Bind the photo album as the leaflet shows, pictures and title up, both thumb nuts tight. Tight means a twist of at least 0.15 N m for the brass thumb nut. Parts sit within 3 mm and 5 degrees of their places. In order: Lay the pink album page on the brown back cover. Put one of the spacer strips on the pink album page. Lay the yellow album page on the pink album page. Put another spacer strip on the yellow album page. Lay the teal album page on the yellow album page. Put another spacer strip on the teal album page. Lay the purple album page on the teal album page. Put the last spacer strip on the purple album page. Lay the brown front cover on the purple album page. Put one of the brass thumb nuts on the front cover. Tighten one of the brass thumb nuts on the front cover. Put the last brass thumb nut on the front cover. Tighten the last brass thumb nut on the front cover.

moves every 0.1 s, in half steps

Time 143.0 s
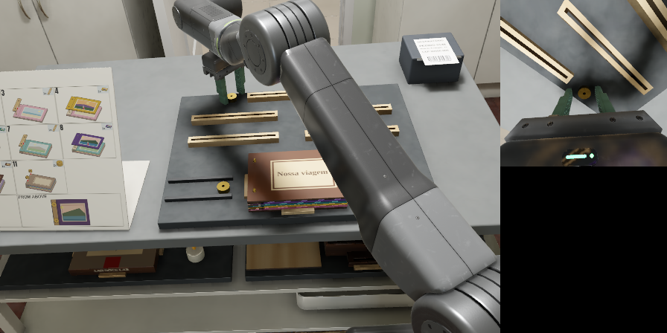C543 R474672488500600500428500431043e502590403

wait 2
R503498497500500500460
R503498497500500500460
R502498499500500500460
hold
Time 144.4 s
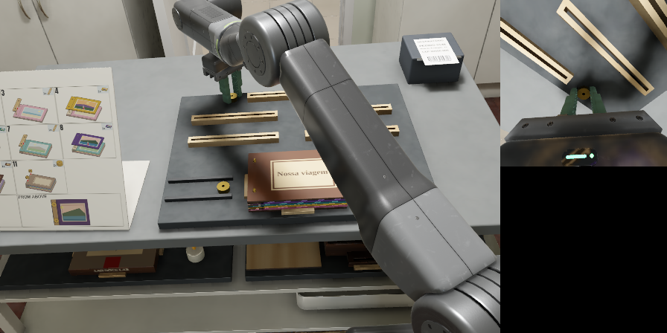C543 R474673488500600500428500431024e502590403

R502492499
R502484499
R503472497
R503462497
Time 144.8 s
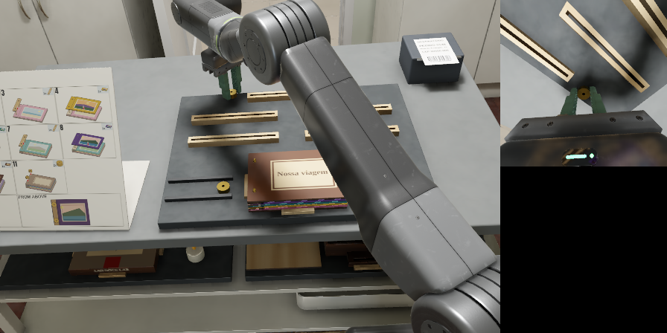C543 R474669488500600500428500431024e503589402

R504456492500492500500
R505458483500480500500
R508466465500458500500
R514476447500436500500
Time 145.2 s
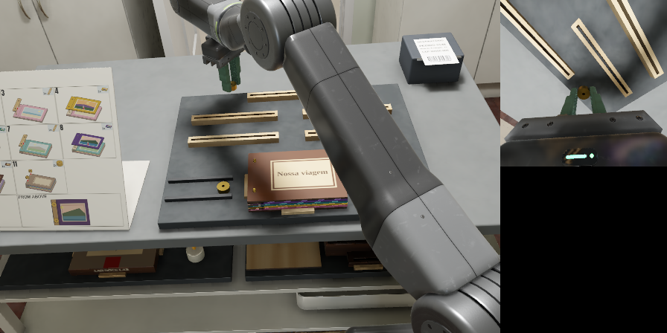C543 R475662483500600500446500416024e504581399

R517484432500420500500
R518490424500408500500
R519494422500404500500
R519492422500404500500
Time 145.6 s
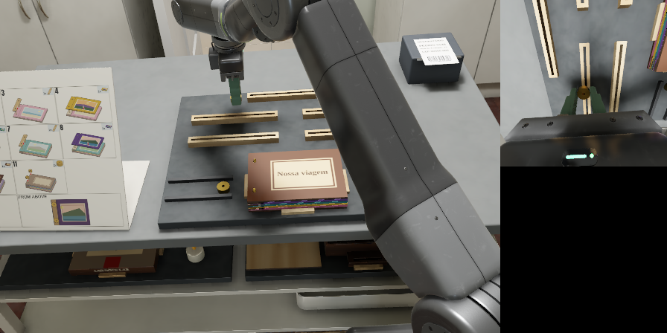C543 R478660467500600500511500401024e507565389

R519492422500402500500
R518492421500402500500
R519492422500402500500
R519492422499402498500
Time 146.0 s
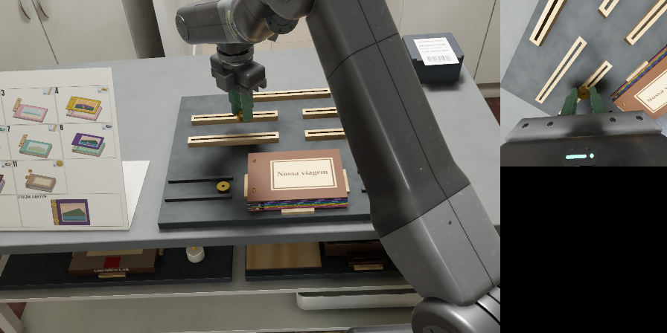C543 R481659453499600501569501427024e510552378

R519494422499402498500
R519494422500404500500
R519492422500404500500
R516494425500406500500
